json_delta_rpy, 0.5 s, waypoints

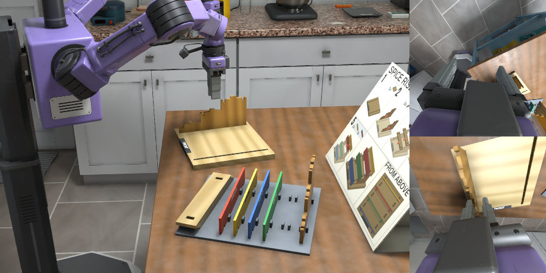R 479 -138 143, 1 0 -100, -12 -99 0, 24. L 584 194 242, 0 0 -100, 50 -87 0, 94. Base. Camera -86 -1545 689, 32 85 -41, 93 -36 -2

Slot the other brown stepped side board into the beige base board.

{"right": {"position": {"x": 4.8, "y": -150.9, "z": 28.8}, "rotation": {"roll": -0.2, "pitch": 0.4, "yaw": 14.7}}, "left": {"position": {"x": 0.1, "y": -0.5, "z": -0.1}}}
